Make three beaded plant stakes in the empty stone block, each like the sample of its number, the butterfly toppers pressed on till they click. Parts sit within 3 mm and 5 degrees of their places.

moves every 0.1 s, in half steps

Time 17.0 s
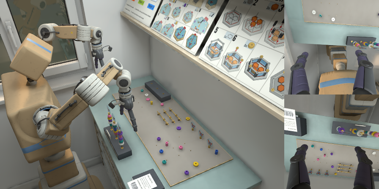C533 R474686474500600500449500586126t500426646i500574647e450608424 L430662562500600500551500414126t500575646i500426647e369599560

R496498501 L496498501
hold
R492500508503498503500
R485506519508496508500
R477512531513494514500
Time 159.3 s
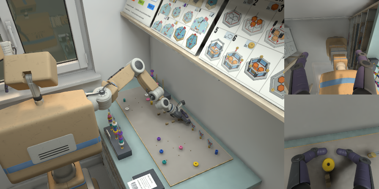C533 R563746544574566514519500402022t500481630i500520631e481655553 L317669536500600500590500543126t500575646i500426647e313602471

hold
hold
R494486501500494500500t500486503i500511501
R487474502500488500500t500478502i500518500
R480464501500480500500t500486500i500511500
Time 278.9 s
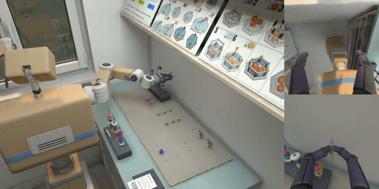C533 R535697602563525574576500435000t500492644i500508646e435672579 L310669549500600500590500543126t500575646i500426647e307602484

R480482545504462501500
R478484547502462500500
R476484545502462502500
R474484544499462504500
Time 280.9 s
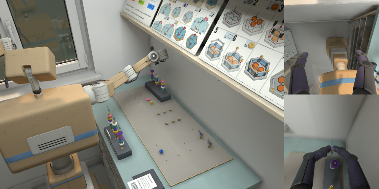C533 R502693647460557572588501548000t500492645i500508646e469674570 L310669550500600500590500543126t500575646i500426647e307602484

R510496502
hold
hold
hold
hold
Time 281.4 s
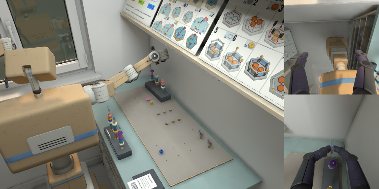C533 R503693648461556573588500547000t500492645i500508646e470673570 L310669550500600500590500543126t500575646i500426647e307602484

hold
hold
hold
R497496493
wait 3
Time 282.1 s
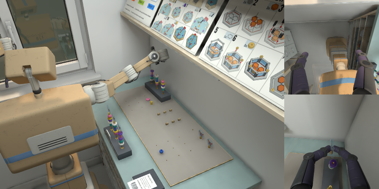C533 R503693647461556573588500547000t500492645i500508646e470674570 L310669550500600500590500543126t500575646i500426647e307602484

R509498483502504498500
R519500471503508496500
R520502469502508498500
R516504476500508498500
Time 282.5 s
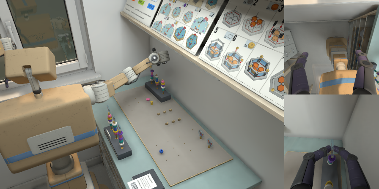C533 R506694643465556575590498543000t500492645i500508646e469677570 L310669549500600500590500543126t500575646i500426647e307602484

R509506485500504498500
R501508494
R499510496
R497510495
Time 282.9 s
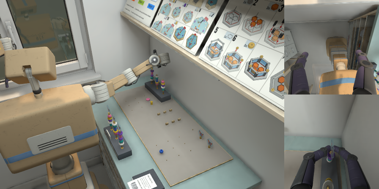C533 R508697642467556576591498541000t500492645i500508646e468680570 L310669550500600500590500543126t500575646i500426647e307602484

R490506496
R484506497
R486508498
R496510497
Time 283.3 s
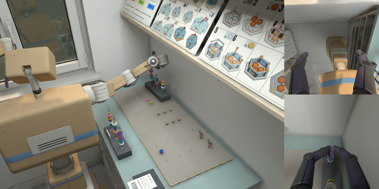C533 R506699642467556576591497541000t500492645i500508646e466682570 L310669549500600500590500543126t500575646i500426647e307602484

R498514498
R498518500
R498522502t500530479i500456464
R497524504
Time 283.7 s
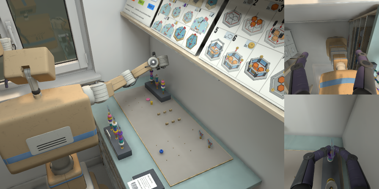C533 R506700641467555577591497541000t500493644i500508646e466682570 L310669549500600500590500543126t500575646i500426647e307602484

R495524505
hold
R504502503500500500500
hold
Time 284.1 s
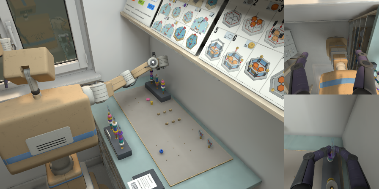C533 R506699641468555577591496541000t500493644i500508646e466682570 L310669549500600500590500543126t500575646i500426647e307603485

R504504501
hold
hold
R496502499
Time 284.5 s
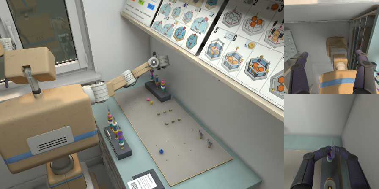C533 R507699641468555577591496541000t500493644i500508646e466682570 L310669549500600500590500543126t500575646i500426647e307602484

R496500499
R496498499
R496496499
R496494497
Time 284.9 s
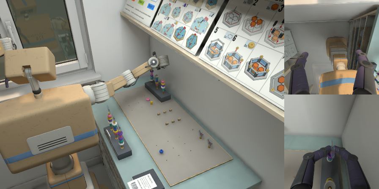C533 R507699641468555577591497541000t500493644i500508646e466682570 L310669550500600500590500543126t500575646i500426647e307602484

hold
R496494497
R492492501498500502500
R489492502
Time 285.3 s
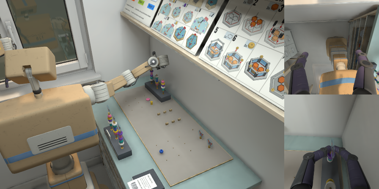C533 R506699642467555577591497541000t500493644i500508646e466682570 L310669550500600500590500543126t500575646i500426647e307602484

R492494499498498502500
R496494497
hold
hold
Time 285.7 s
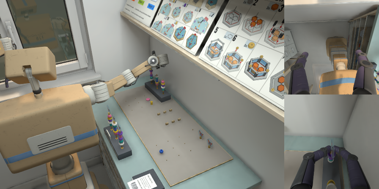C533 R505699642466556576591498542000t500493644i500508646e466681570 L310669550500600500590500543126t500575646i500426647e307602484

hold
R499486496
R499474496
R499474496
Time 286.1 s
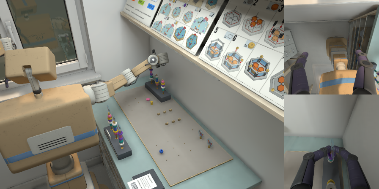C533 R506696642466556576591498542000t500493644i500508646e466680570 L310669550500600500590500543126t500575646i500426647e307602484

R499478496
hold
hold
hold
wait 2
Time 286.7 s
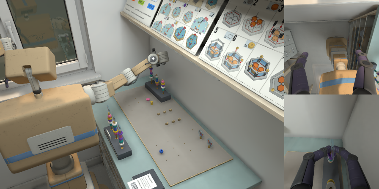C533 R506694642466556576591498542000t500493644i500508646e467679570 L310669550500600500590500543126t500575646i500426647e307602484

R497506495t500525485i500460472
R497518495t500521488i500466478
R498518498t500518490i500470482
R498512498t500517492i500473485
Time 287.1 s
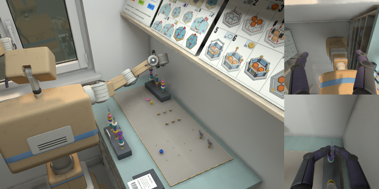C533 R505698642466556576591499542000t500492644i500508646e466681570 L310669550500600500590500543126t500575646i500426647e307602484

R499504496t500515493i500475487
Rt500514493i500477488
Rt500514493i500478489
Ri500479489
Rt500510496i500484493
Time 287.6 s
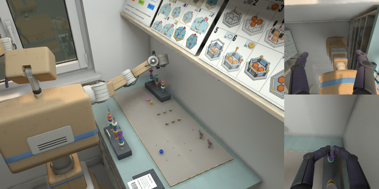C533 R505699642466556576591499542000t500492645i500508646e466681570 L310669550500600500590500543126t500575646i500426647e307602484

Rt500503499i500494498
Rt500499500i500501500
Rt500497500i500503500
Rt500495499i500505499
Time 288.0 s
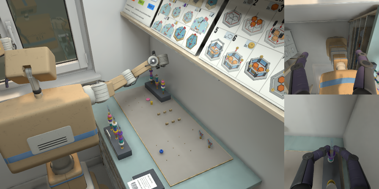C533 R505699642466556576591499542005t500489646i500511647e466681570 L310669550500600500590500543126t500575646i500426647e307602484

Rt500482500i500518499
Rt500485500i500516500
Ri500511500
hold
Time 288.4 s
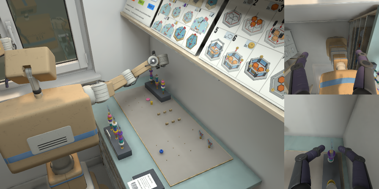C533 R505699642466556576591499542036t500473645i500526646e466681570 L310669550500600500590500543126t500575646i500426647e307602484

Ri500501500
R499494496
R499482496
R499466494
R502454488
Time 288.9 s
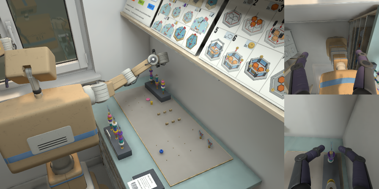C533 R506694642466556576591499542036t500473645i500526646e467680570 L310669550500600500590500543126t500575646i500426647e307602484

R505448483
R507454481
R505462481
R503472484
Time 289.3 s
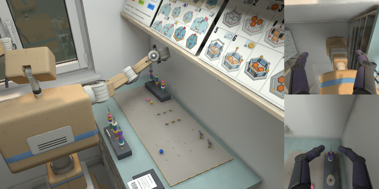C533 R507686639466556575591499542036t500473645i500526646e469676570 L310669549500600500590500543126t500575646i500426647e307602484

R502480488
hold
R499494496
hold
hold
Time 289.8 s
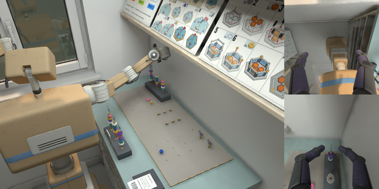C533 R507684638466556576591499542036t500473645i500526646e470675570 L310669550500600500590500543126t500575646i500426647e307602484

B496500500
B483500500
B468500500
B458500501
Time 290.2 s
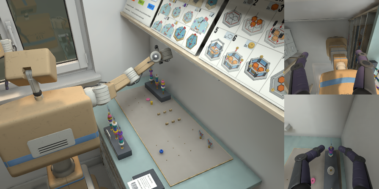C533 R511684630466556575591499542036t500473645i500526646e473675563 L314669541500600499590500543126t500575646i500426647e310602477

B458500501
B466501500
B482501500
hold
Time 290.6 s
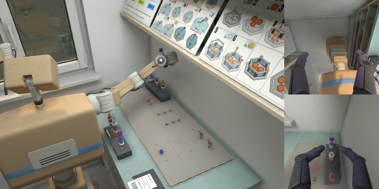C533 R516684618466556576591499542036t500473645i500526646e478675550 L319669529500600500590500543126t500575646i500426647e316603465

R495498505
hold
hold
hold
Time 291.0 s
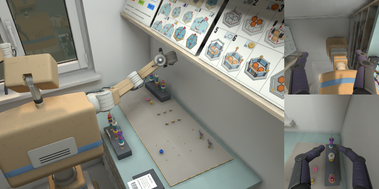C533 R516684619466556575591499542036t500473645i500526646e478675550 L319669530500600500590500543126t500575646i500426647e316602464

hold
hold
R502486498504502501500
R509474495512506502500
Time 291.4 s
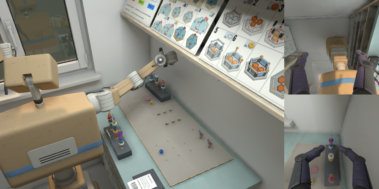C533 R517682619467554577591498541036t500473645i500526646e478675550 L319669530500600500590500543126t500575646i500426647e316602464

R515474494520512503500
R519480495526516504500
R523484496530518503500
R525486494530520501500
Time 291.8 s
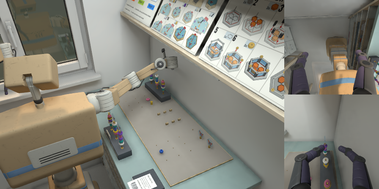C533 R521679619474539588595494531036t500473645i500526646e474676552 L319669530500600500590500543126t500575646i500426647e316602464

R526490490530522501500
R525492484529524499500
R524492478525526498500
R525494474521528497500
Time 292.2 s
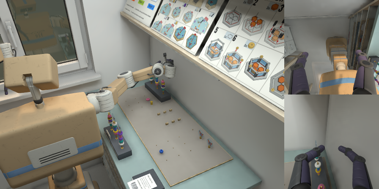C533 R528677616493517598599489509036t500473645i500526646e467676555 L319669530500600500590500543126t500575646i500426647e316602464

R524498470517532497500
R523502463513534498500
R520504457509536497500
R518504452506536499500
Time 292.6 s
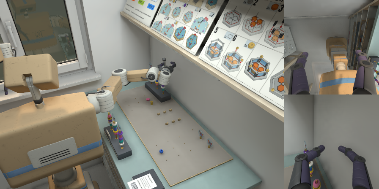C533 R534678608520508598597487481036t500473645i500526646e457673558 L319669530500600500590500543126t500575646i500426647e316602464

R515506446502538500500
R513510445498538502500
R513510445495538503500
R512510443495538505500
